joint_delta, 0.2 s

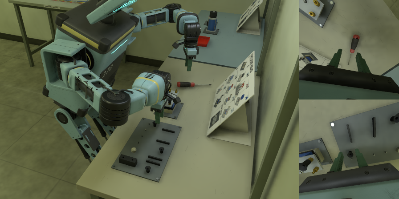R joints 112 36 -99 121 85 -81 85, 397 -121 64, 0 2 -100, -1 -100 -2, 37. L joints 118 57 -91 119 95 -92 -93, 430 257 147, -1 0 -100, -42 91 0, 44. Torso joints 440. Base. Camera 694 -1068 856, -28 77 -57, 94 35 1

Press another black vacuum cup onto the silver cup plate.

R499500499500499500500500 B500500500
